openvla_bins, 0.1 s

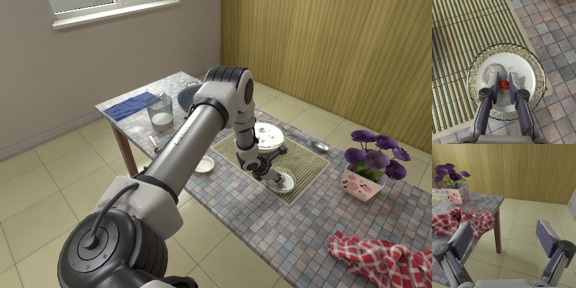R 593 431 325, 49 -48 73, 87 31 -38, 96. L 244 131 926, 63 39 67, 36 62 -70, 16. Camera 768, 0 -75 -67

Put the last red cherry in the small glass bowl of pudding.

128 128 128 128 128 128 255 128 128 128 128 128 128 39
